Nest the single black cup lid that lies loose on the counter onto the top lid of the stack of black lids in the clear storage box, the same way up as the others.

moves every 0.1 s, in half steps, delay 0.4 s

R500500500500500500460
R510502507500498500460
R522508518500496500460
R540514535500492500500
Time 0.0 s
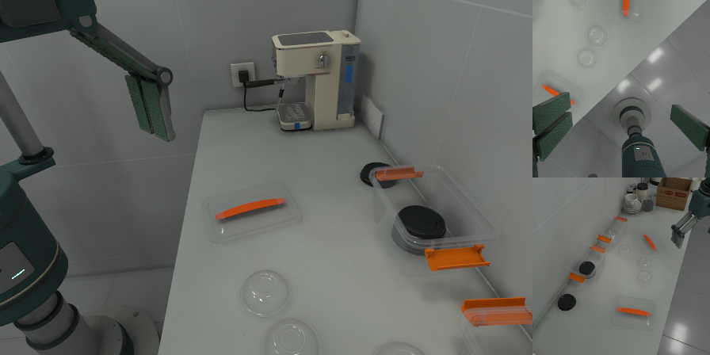C535 R445540317500600500436500424164e308414383

R560520550500486500460
R572524561500484500468
R578526566503482499500
R580526567504482497500
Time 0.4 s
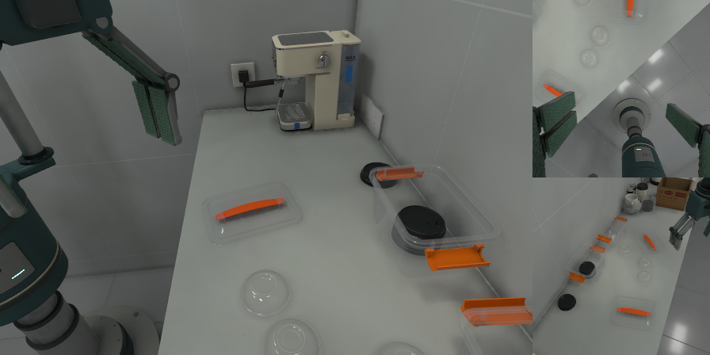C535 R448541320500600500437499422143e309414382

R582526568502482496500
R582526568502482496500
R582526568504484497500
R581526565504484497500
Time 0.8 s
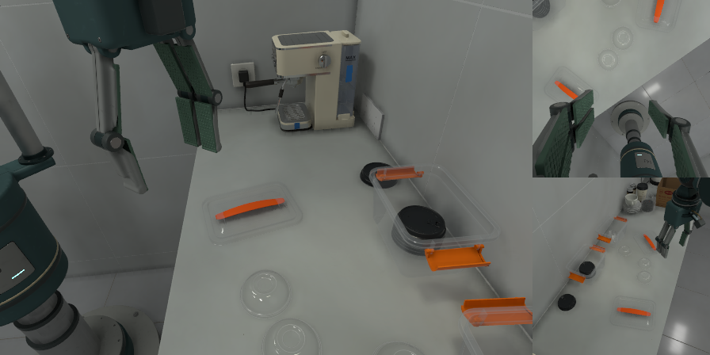C535 R464547334499600499448499415100e320416380

R580526567504482497500
R582526568504482497500
R582526568502482496500
R580526567502482496500
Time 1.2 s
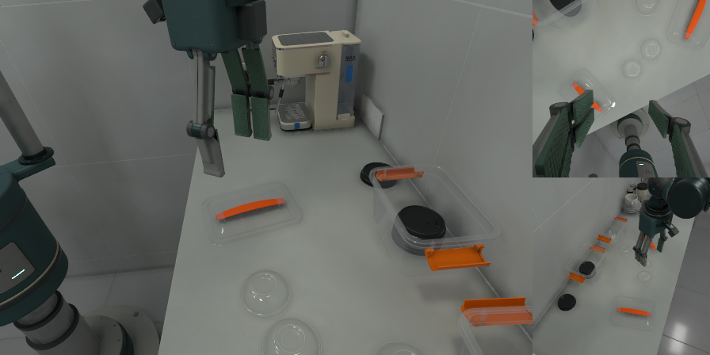C535 R482553349499600499459499409100e335419380

R581526565502482496500
R583526566504482497500
R582526568504484497500
R583528566502482496500
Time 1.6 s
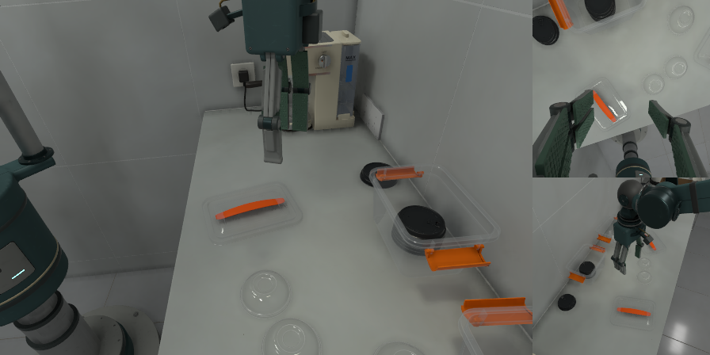C535 R500558364499600499473499404100e351424381

R582526568502482496500
R582526568502482496500
R583528566502482496500
R581530565502484496500
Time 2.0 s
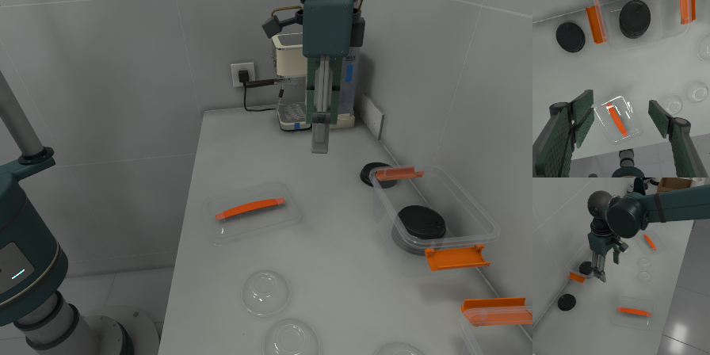C535 R518565379499600499486499401100e367431385

R579534564502484496500
R574546562502486496500
R571558558502490496500
R562572549
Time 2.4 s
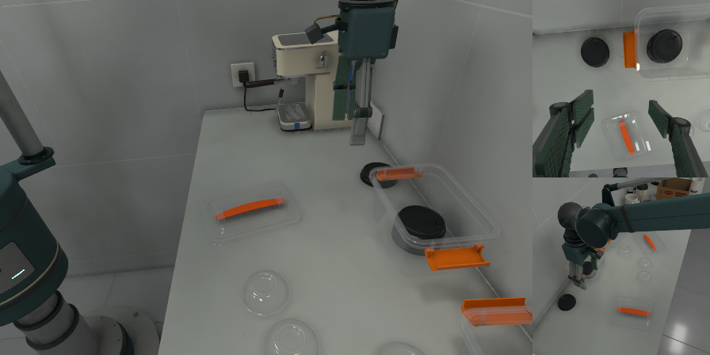C535 R536571395499600499500499400100e383441390

R552584539
R537588529
R524584519
R511568508
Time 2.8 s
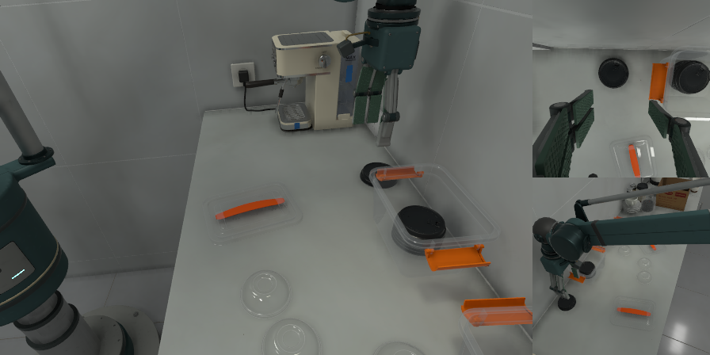C535 R552582408499600499509499400100e399454396

R505550503
R500528500
R500510500
hold
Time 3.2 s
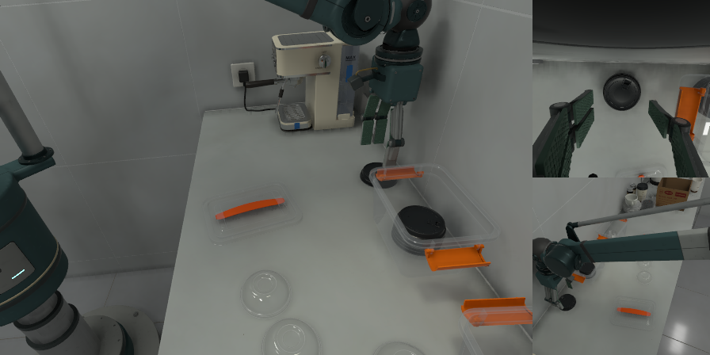C535 R559601414499600499509499400100e410466399

hold
R501502498
R504512497
R505522496
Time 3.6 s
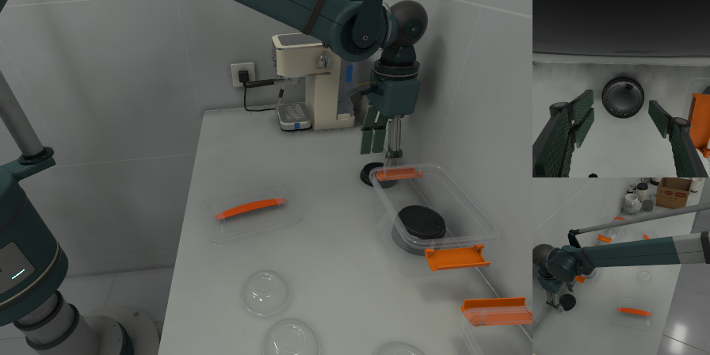C535 R559606414500600500509500400100e412469400

R505528496
R505526496
R503516499
hold
hold
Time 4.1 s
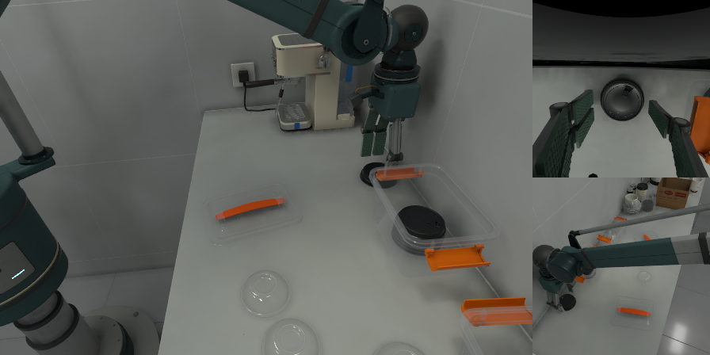C535 R560609414500600500509500400100e414470399

hold
R500500500500500500480
hold
hold
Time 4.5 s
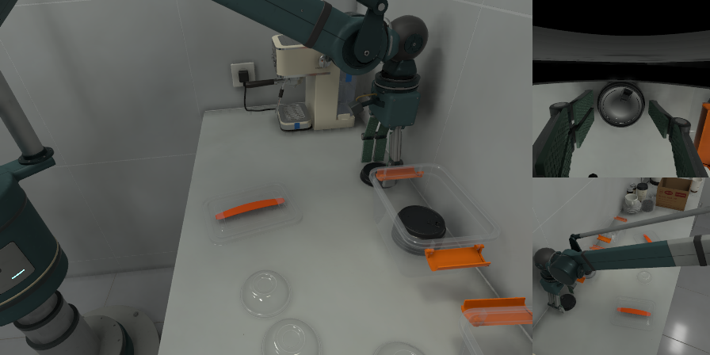C535 R560612413500600500509500400100e415472399

hold
hold
hold
hold
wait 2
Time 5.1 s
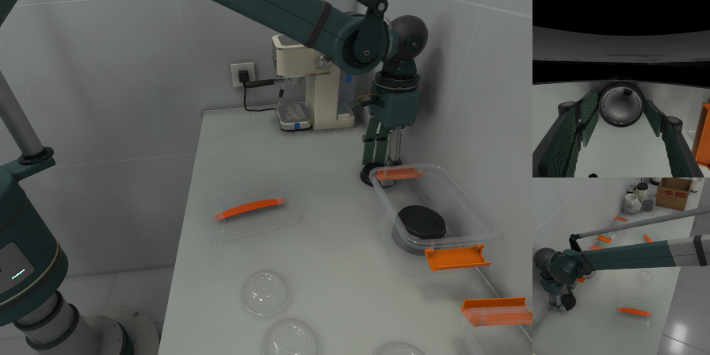C535 R560612413500600500509500400084e415472399

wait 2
R501492498
R501476498
R499454497
R498432495
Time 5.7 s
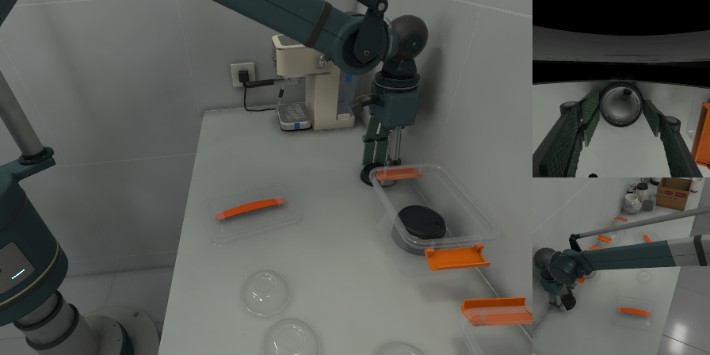C535 R560612413500600500509500400081e415472399

R499414488
R501406485
R501408476
R503412461
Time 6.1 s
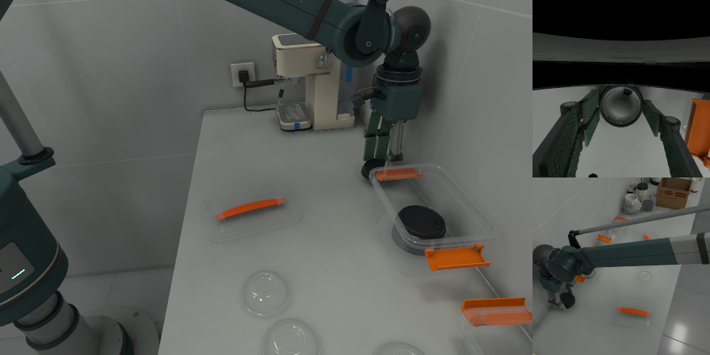C535 R560607413500600500509500400081e413470399

R505430439
R506452420
R508476404
R505492401
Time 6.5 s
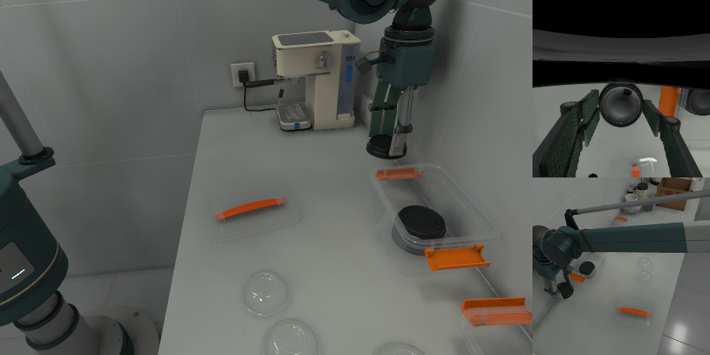C535 R561587409500600500509500400081e408463397

R506502399500500500500
R508506400
R507508406
R506508420
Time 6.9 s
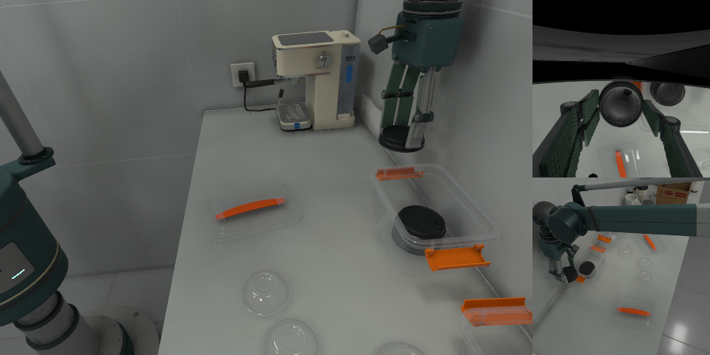C535 R562575393500600500509500400081e406461390

R504506437
R503504456
R501500476
R502500492
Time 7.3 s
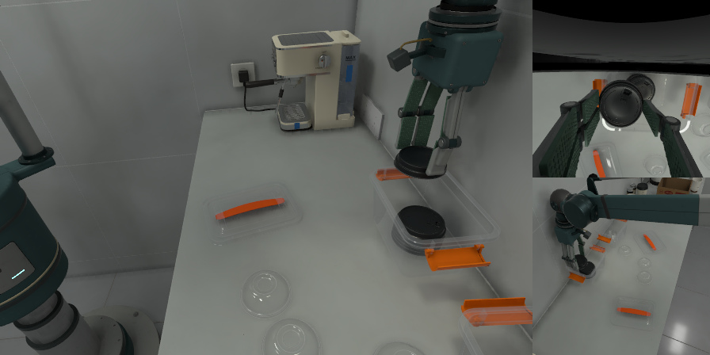C535 R563576371500600501509501400081e407463380

R500500500
hold
hold
hold
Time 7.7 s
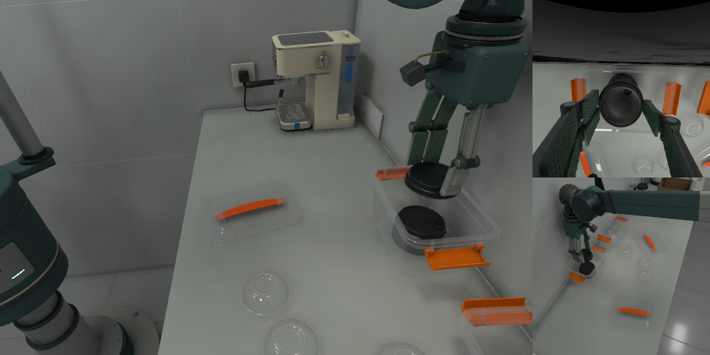C535 R564577360500600501509501400081e408464376

hold
hold
hold
R499514502
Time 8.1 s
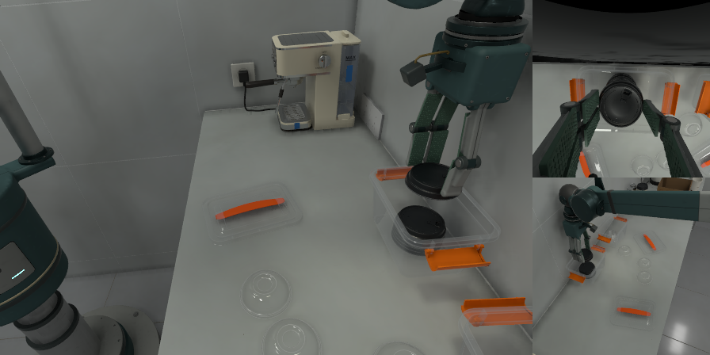C535 R564577360500600500509500400081e408464376

R499530502
R500548500
R501558498
R501562498
R500560500
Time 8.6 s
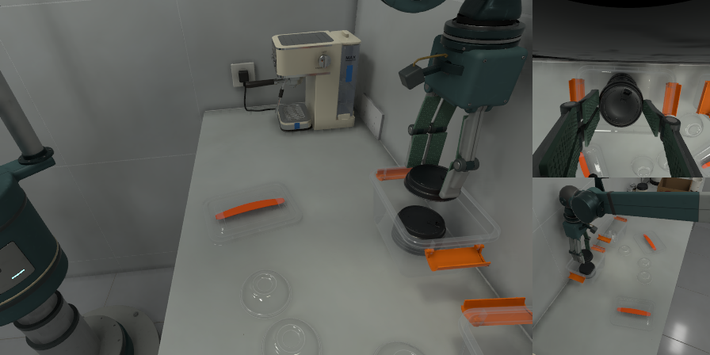C535 R564579361500600500509500400081e408464376

R500546500
R500532500
R500522500
R500518500
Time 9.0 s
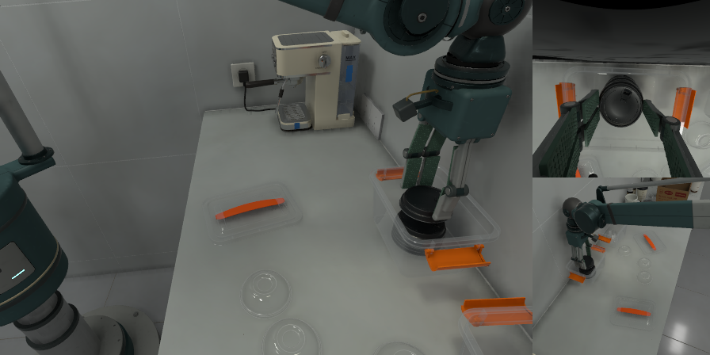C535 R564592360500600500509500400081e411467376

R500516500
R500516500
hold
hold
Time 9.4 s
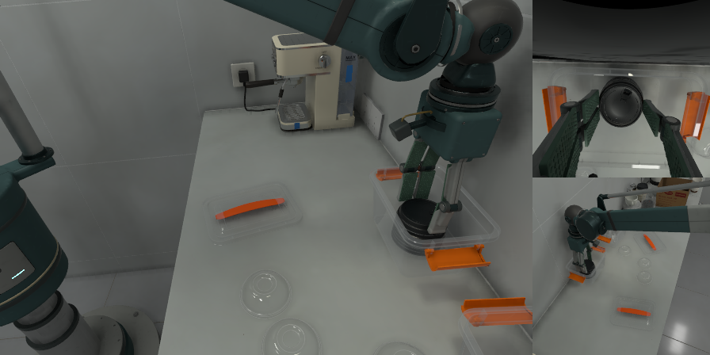C535 R564599360500600500509500400081e413470376

R500504500
hold
R500500500500500500507
hold
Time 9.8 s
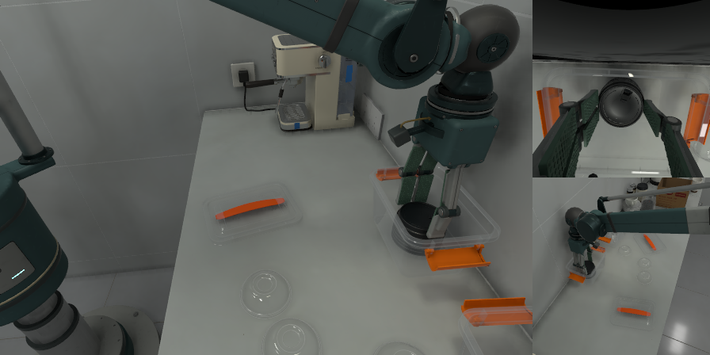C535 R564601360500600500509500400083e414471376

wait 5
R500500500500500500517
hold
hold
hold
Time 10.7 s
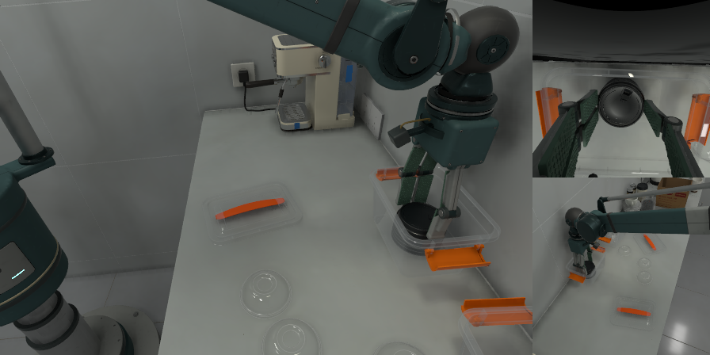C535 R564602360500600500509500400084e414471376

R500492500
R500476500
R500450500
R500426500
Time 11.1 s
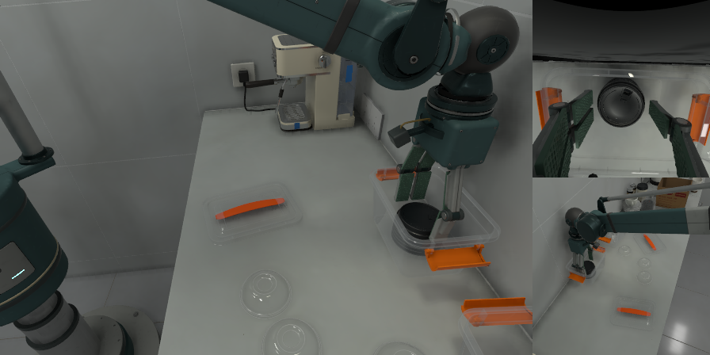C535 R564602360500600500509500400102e414471376

R494412499
R488406498
R471410496
R450426496
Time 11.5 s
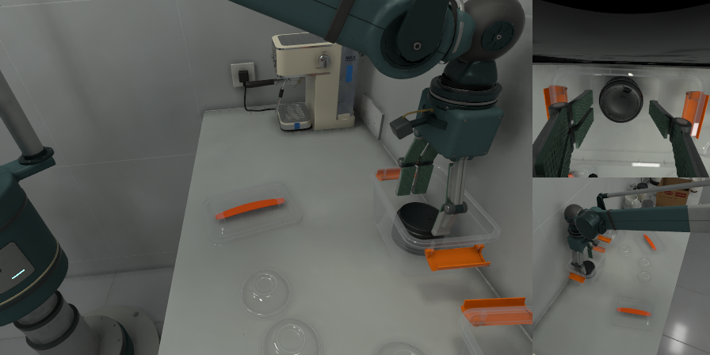C535 R564596360500600500509500400102e413469376

R442450494
R453472495
R472490497
R487496500
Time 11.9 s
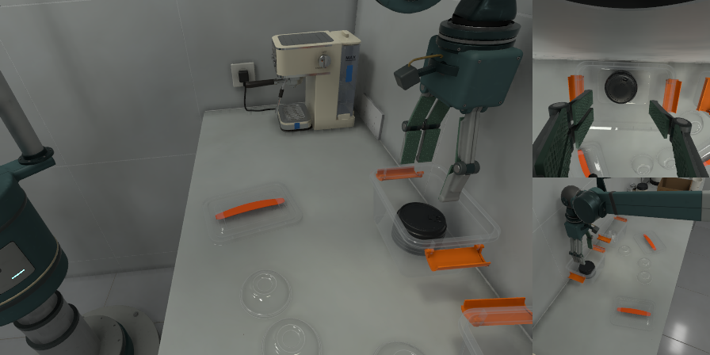C535 R561576360499600500509500400102e406461376

hold
hold
hold
hold
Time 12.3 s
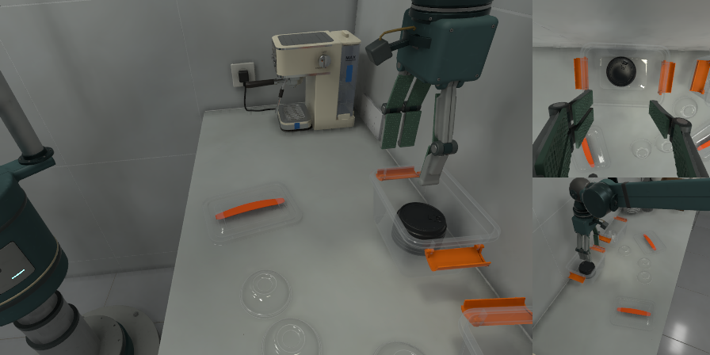C535 R551568359501600500509500400102e396451377

hold
hold
hold
hold
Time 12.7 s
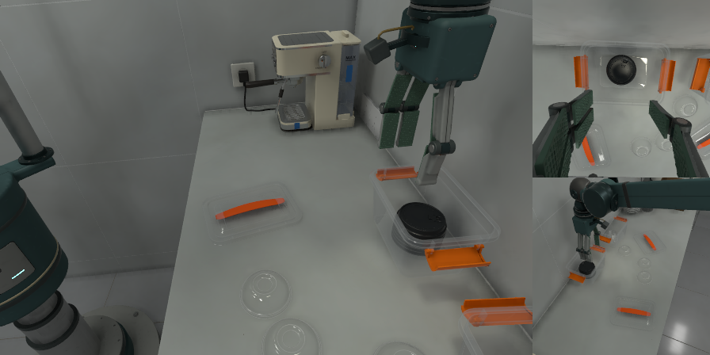C535 R550568359500600500509500400102e396451376

hold
hold
hold
hold
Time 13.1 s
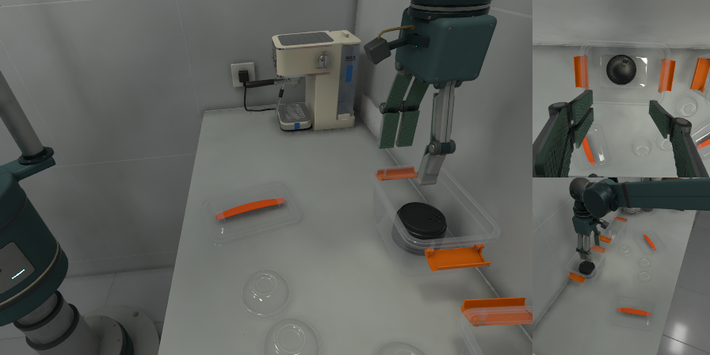C535 R550568359500600500509500400102e396451376

hold
hold
hold
hold
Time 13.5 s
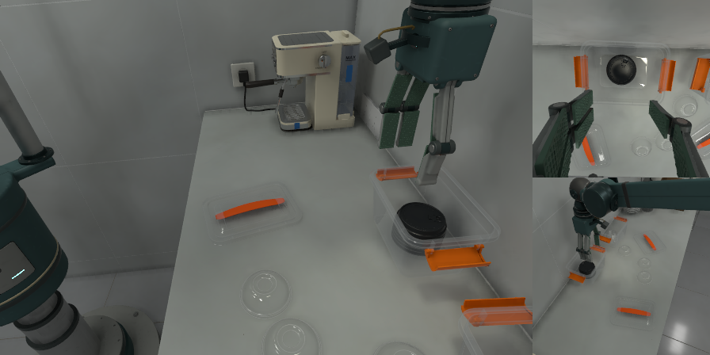C535 R550568359500600500509500400102e396451376

done
